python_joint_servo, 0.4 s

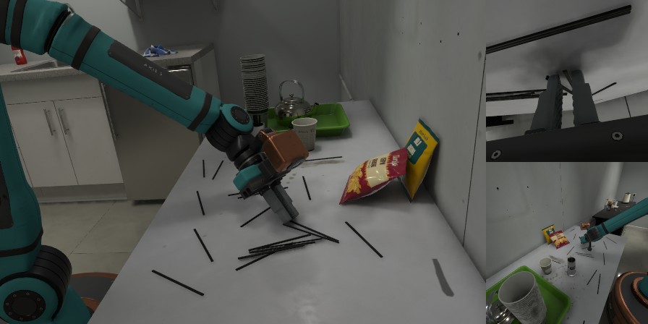R joints -38 -2 131 -62 44 104, 589 239 16, 65 -26 -71, 37 93 -1, 12. Camera 857 -414 431, -44 81 -38, 89 44 -11
arm.servo_j([-0.660, -0.030, 2.282, -1.079, 0.762, 1.807])
arm.gripper.move(0.012)

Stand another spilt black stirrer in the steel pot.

arm.servo_j([-0.650, -0.025, 2.276, -1.084, 0.754, 1.804])
